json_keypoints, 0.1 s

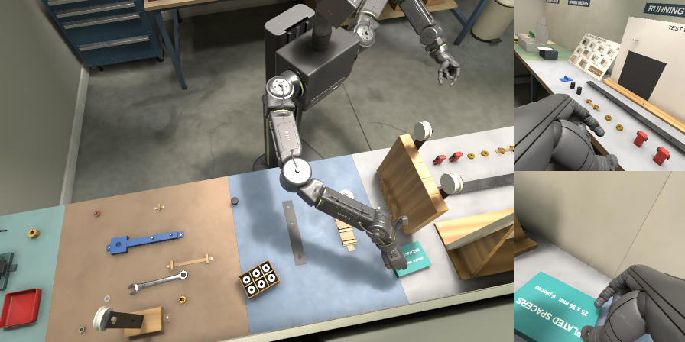R 725 -247 63, 13 35 -93, 92 -39 -1, 15, tips 13 20 105, 13 58 105, 5 37 62, -8 34 56, -18 33 50. L 401 405 193, 47 -67 -58, -82 -57 0, 15, tips 13 -20 104, 13 -59 105, 5 -36 62, -8 -34 55, -18 -33 50. Base. Camera 610 -709 1098, -39 27 -88, 64 77 -5
{"right": {"points": [708.8, -288.2, 174.8, 708.5, -240.0, 63.5, 740.8, -253.4, 63.1], "thumb": [12.6, 19.9, 104.6], "index": [12.9, 58.4, 105.1], "middle": [5.1, 36.5, 62.2], "ring": [-7.9, 33.7, 55.5], "little": [-17.6, 32.6, 49.7]}, "left": {"points": [344.8, 485.1, 261.9, 386.9, 394.9, 192.7, 415.4, 414.9, 192.7], "thumb": [12.7, -20.0, 104.3], "index": [12.8, -58.5, 105.3], "middle": [5.1, -36.3, 62.0], "ring": [-8.0, -34.3, 54.9], "little": [-17.7, -32.9, 50.0]}, "base": [0.0, 0.0, 0.000]}

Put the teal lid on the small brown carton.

{"right": {"points": [716.9, -278.1, 170.7, 717.1, -230.1, 59.3, 749.5, -243.0, 59.3], "thumb": [12.6, 20.0, 104.6], "index": [12.4, 57.9, 105.2], "middle": [5.2, 36.7, 62.0], "ring": [-8.0, 33.7, 55.7], "little": [-17.9, 33.1, 49.2]}, "left": {"points": [344.6, 485.0, 262.0, 386.6, 394.7, 192.8, 415.3, 414.8, 192.9], "thumb": [13.0, -20.3, 104.4], "index": [12.7, -58.2, 105.2], "middle": [4.8, -36.6, 61.8], "little": [-17.3, -33.2, 49.5]}}
